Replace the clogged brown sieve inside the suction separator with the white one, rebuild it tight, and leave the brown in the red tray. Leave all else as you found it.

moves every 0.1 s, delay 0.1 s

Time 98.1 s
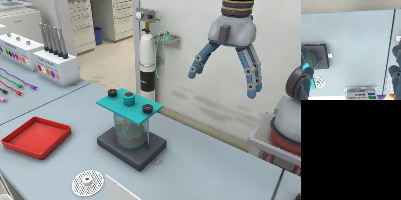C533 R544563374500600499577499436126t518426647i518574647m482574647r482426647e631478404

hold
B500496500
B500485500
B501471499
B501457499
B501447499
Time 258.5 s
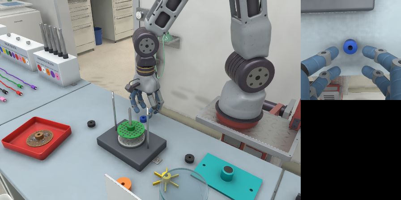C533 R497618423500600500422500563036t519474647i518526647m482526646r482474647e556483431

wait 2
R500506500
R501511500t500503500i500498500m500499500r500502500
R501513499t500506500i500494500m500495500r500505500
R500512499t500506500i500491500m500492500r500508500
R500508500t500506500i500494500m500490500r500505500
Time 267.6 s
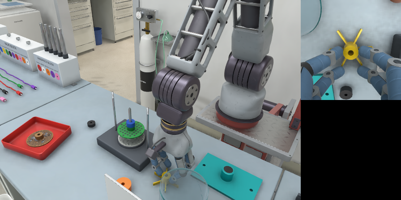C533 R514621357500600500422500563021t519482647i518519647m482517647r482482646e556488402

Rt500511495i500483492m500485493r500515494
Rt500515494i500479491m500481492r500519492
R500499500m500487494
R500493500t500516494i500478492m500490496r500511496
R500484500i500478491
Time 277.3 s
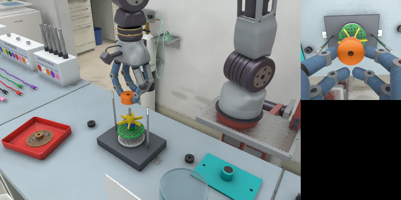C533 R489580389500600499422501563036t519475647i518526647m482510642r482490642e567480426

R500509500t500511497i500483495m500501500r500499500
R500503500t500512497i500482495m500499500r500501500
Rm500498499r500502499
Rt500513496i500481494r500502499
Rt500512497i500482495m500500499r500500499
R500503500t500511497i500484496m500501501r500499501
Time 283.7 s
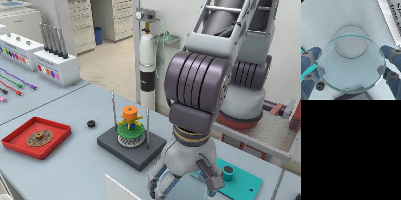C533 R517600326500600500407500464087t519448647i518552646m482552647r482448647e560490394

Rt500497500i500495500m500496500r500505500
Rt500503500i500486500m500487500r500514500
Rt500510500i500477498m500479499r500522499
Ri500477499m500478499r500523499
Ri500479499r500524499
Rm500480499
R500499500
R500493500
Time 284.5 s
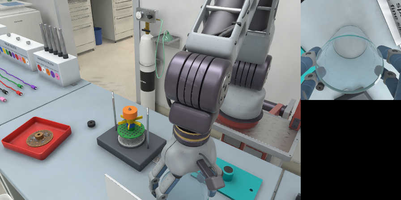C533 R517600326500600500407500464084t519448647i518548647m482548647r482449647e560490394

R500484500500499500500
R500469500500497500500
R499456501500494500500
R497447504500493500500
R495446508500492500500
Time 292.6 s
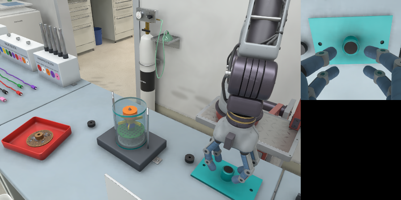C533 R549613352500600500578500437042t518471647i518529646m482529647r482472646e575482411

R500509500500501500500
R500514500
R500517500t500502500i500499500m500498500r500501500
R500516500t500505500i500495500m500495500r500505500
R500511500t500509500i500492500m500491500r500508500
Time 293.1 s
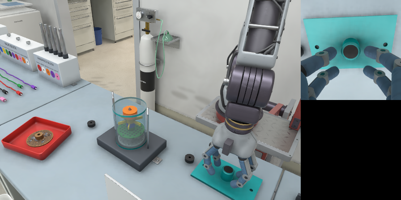C533 R549618352500600500577500436042t518471647i518529646m482528647r482472646e573483406

R500506500t500510500i500489500m500490500r500511500
Rt500504499i500494499m500494499r500506499
Rt500512495i500482493m500483493r500516493
Rt500522490i500469485m500472486r500527486
Rt500527487i500462480m500469482r500531483
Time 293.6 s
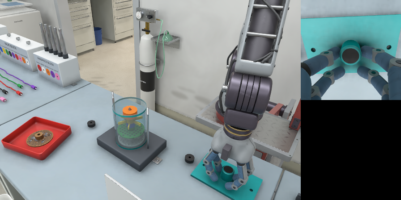C533 R549621352500600500577500436028t518478646i518522646m482516645r482484645e572484404

Ri500463480m500480488r500520489
R500499500t500526488i500464482m500482490r500518491
R500493500t500520493i500472489m500490496r500510497
R500485500t500513496i500481493m500497500r500502500
R500472500
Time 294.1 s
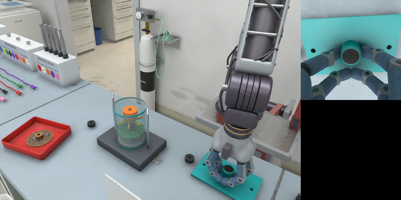C533 R549619352500600500577500436026t518480646i518521646m482506641r482494641e572483405

R500460500500501500500i500480493r500503499
R500451500t500517494i500476491m500492496r500507497
R499447500t500519493i500473489m500489495r500511495
R496446501t500522491i500470487m500486493r500514493
R493447502t500523490i500467485m500484491r500516492
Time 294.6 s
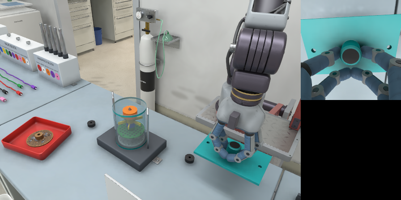C533 R549596352500600500576500436026t518480646i518521646m482506642r482494641e579479420

R485451506t500525489i500465483m500482490r500517490
R475456511r500517490
R465466516t500524489m500483490r500516491
R458477520t500523490i500466484m500484491
R454488522i500467485m500485491r500515492
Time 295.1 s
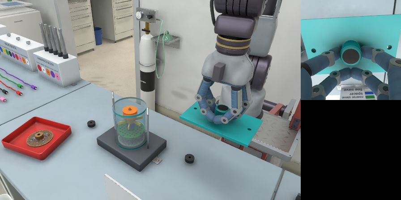C533 R537574358500600500577499436026t518480646i518521646m482505641r482495641e584478432

R452495523t501522490i500468485m500485492r500514492
R451500523501501500500
R451501523
R451501523
R451501523
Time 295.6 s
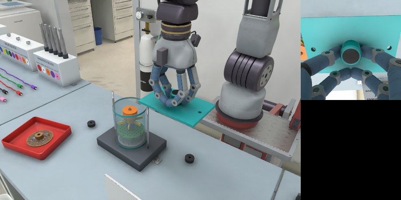C533 R511572370501600500576499435026t519480646i518521646m482505642r482495641e579479429

R451501523
R453501523
R458502520
R466503516
R478507510
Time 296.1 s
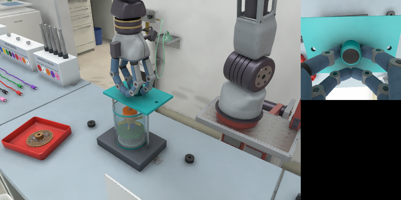C533 R487573381501600500576499435026t519480646i518521646m482505642r482495641e566480424

R490509505
R497507501
hold
hold
hold
R500504500500499500500
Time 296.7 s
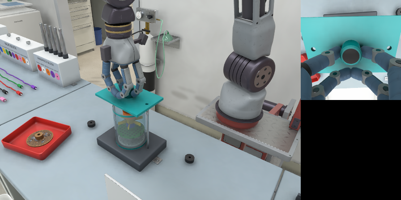C533 R483576383500600500576500435026t519480646i518521646m482505642r482495641e562482423

R500508500500498500500
R500511500500498500500t499522490i501467484
R500512500i501467485
R500513500
R500512500t500519492i501475490m500487493r500512493
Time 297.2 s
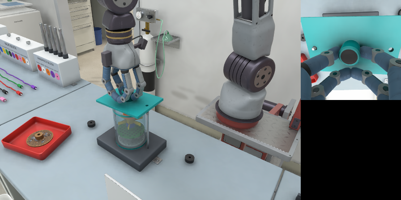C533 R483579383500600500578500437025t518479646i518520645m482505642r482495641e561482422

R500507499t500506498i500491497m500495498r500504498
Rt500499500i500499499m500501500r500500501
Ri500499499r500499500
R500501500t500499501i500499500m500501500
Rt500499500i500499500
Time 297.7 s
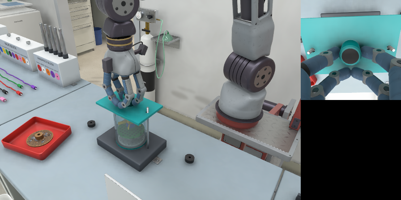C533 R483583383500600500577500437029t518477646i518522646m482507642r482493642e560482422

Rt500497500i500502500m500502500r500498500
Rt500493500i500507500m500511502r500489502
Rt500493499i500510500m500517503r500483503
Rt500496500i500507501m500517504r500483504
Rt500501500i500503501m500512503r500488503
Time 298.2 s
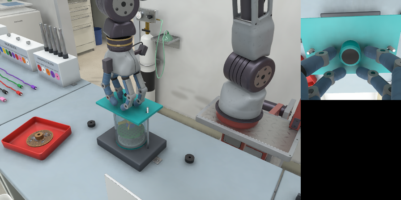C533 R483583383500600500577500437044t518470646i518530646m482519644r482481644e560482422

Rt500502500i500499500m500507501
Ri500498500r500497501
Ri500498500m500502500
Rr500499500
Rr500499500
hold
R500499500t500501500i500498500m500499500r500501500
R500494500t500502499i500496499m500496499r500504499
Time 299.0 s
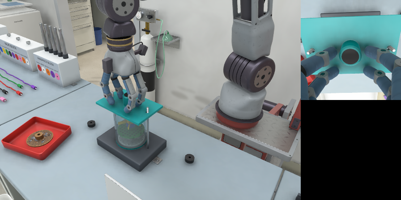C533 R483583383500600500577500437042t518471646i518529647m482529646r482471647e560482422

R500487500t500508498i500488497m500488497r500513497
R498477501t500501500i500499500m500499500r500502500
R496471503500501500500t500499501r500497501
R489478508
R480491513500502500500m500503501
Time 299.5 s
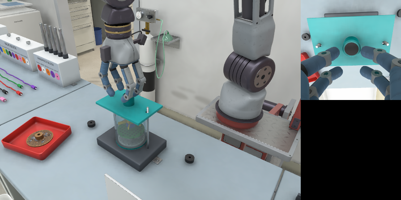C533 R482574383500600500577500436034t518474646i518524646m482524646r482476646e562482423

R469504520500502500500
R462511526500503500500
R459516529500503500500
R459518529500503500500
R461523527500503500500
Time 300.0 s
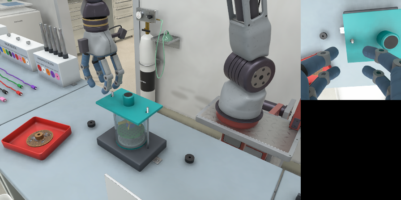C533 R466575394500600500574500433037t518473646i518526646m482527647r482473647e551485423

R463529525501503500500
R469536521501503501500
R475543517500503501500
R483548512500503501500
R490550507500503500500
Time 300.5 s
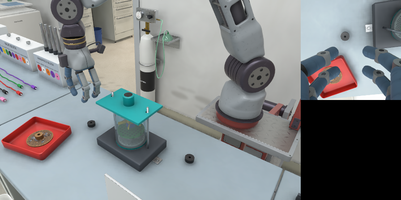C533 R449592407500600500571500429037t518473646i518526646m482527647r482473647e533493424

R496548503500503500500
R499544501500503501500
R500533500
R500520500
R500509500500501500500
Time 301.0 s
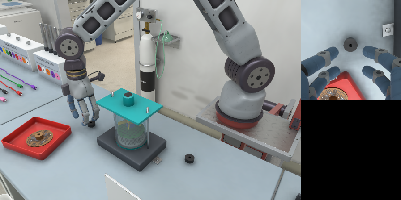C533 R446615409500600500567500426037t518473646i518526646m482527647r482473647e522500423

hold
R500500500500500500500
hold
R500501500
R500505500
R500510500t500501500i500499500m500498500r500502500
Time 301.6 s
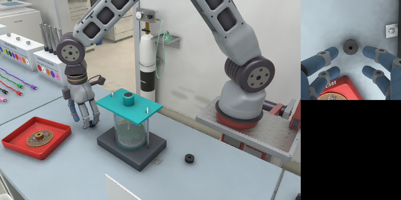C533 R445618409500600500567500426037t518473646i518526646m482527647r482473647e521501423

R500513500t500505500i500495500m500495500r500505500
R500512500t500508500i500492500m500491500r500509500
R500507500t500504500i500494500m500495500r500505500
Rt500504500i500496500m500495500r500505500
Rt500501500i500499500m500499500r500501500
